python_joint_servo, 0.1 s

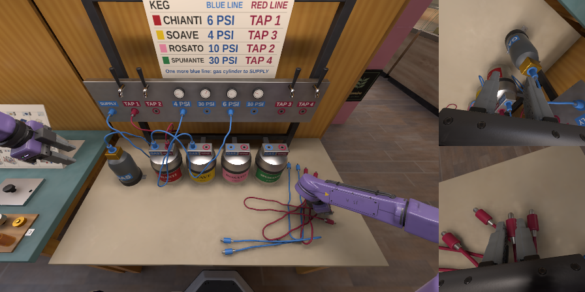R joints 72 66 72 106 11 113 112, 402 -444 46, -7 -63 -77, -99 12 0, 17. L joints 72 97 121 107 71 98 91, 456 477 330, 31 -14 -94, 90 37 24, 38. Torso joints 764. Base. Head 1 48. Camera 129 0 739, 67 1 -74, 1 -100 0
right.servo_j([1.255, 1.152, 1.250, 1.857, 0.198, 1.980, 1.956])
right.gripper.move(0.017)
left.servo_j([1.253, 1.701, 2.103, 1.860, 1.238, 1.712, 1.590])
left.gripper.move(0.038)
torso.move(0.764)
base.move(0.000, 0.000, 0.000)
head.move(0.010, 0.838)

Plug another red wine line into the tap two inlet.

right.servo_j([1.383, 1.184, 1.221, 2.017, 0.160, 2.176, 1.890])
right.gripper.move(0.000)
left.servo_j([1.253, 1.702, 2.103, 1.859, 1.239, 1.711, 1.589])
